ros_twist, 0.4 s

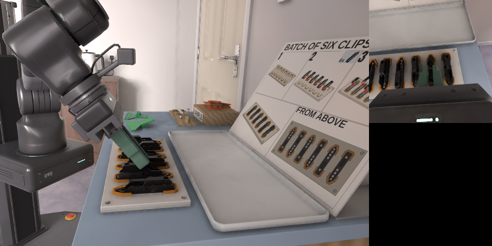R 623 -218 46, 48 38 -79, 61 -79 0, 10. Camera 867 -558 214, -42 87 -24, 89 44 4

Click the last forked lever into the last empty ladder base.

twist: {linear: {x: 0.000, y: -0.001, z: -0.006}, angular: {x: 0.00, y: 0.00, z: 0.00}}
gripper: {position: 0.000}
